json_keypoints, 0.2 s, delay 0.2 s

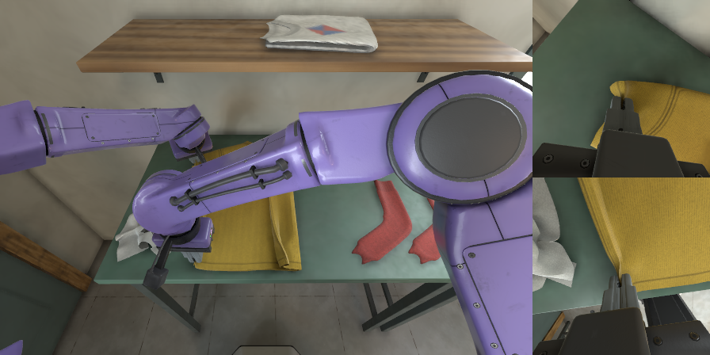R 342 152 30, 5 4 -100, -1 -100 -4, 4. L 633 211 44, 46 21 -86, 42 -91 0, 3. Base. Head 0 48. Camera 129 0 513, 67 0 -74, 0 -100 0
{"right": {"points": [335.9, 147.5, 150.0, 342.0, 163.7, 30.6, 341.8, 140.1, 29.8]}, "left": {"points": [577.7, 185.4, 147.4, 638.2, 200.5, 44.2, 628.2, 221.6, 44.1]}, "base": [0.0, 0.0, 0.000], "head": [0.000, 0.837]}

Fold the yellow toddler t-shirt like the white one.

{"right": {"points": [329.1, 128.3, 164.0, 341.4, 148.1, 45.9, 341.2, 127.3, 44.2]}, "left": {"points": [559.1, 161.6, 164.5, 633.3, 171.7, 70.1, 627.0, 193.1, 70.0]}}
